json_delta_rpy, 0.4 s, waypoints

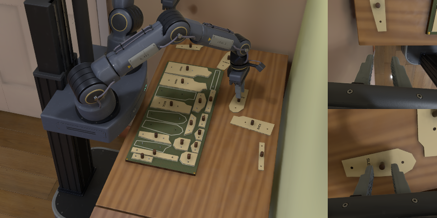R 543 155 53, 14 -2 -99, -17 -99 0, 30. L 181 459 146, 0 0 -100, -9 -100 0, 30. Base. Camera 612 -1298 1294, -19 71 -68, 97 26 0

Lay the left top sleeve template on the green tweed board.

{"right": {"position": {"x": 0.0, "y": -0.1, "z": -30.3}}, "left": {"position": {"x": -0.1, "y": 0.0, "z": 0.0}}, "base": {"forward": -0.1, "left": -0.2, "turn_left": 0.0}}
